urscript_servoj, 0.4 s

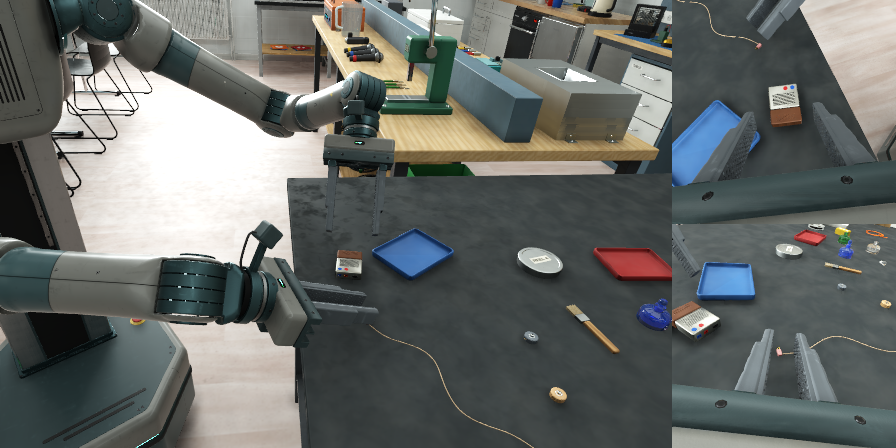R joints 55 -17 -42 44 -110 47 -51, 744 340 41, 23 87 -44, 97 -25 0, 26. L joints 14 54 6 104 -99 82 -32, 597 454 62, 47 -47 -75, -70 -72 1, 72. Torso joints 663. Camera 1070 -23 498, -62 57 -54, 65 76 5
servoj([0.9668, -0.2887, -0.7287, 0.7717, -1.9199, 0.8119, -0.8870]) # right
rq_move(203) # right
servoj([0.2424, 0.9398, 0.1093, 1.8072, -1.7322, 1.4278, -0.5570]) # left
rq_move(111) # left
set_torso([0.663])

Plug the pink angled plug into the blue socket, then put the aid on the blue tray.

servoj([0.9672, -0.2982, -0.7256, 0.7484, -1.9119, 0.8021, -0.9096]) # right
rq_move(212) # right
servoj([0.2429, 0.9287, 0.0971, 1.8004, -1.7441, 1.4182, -0.5628]) # left
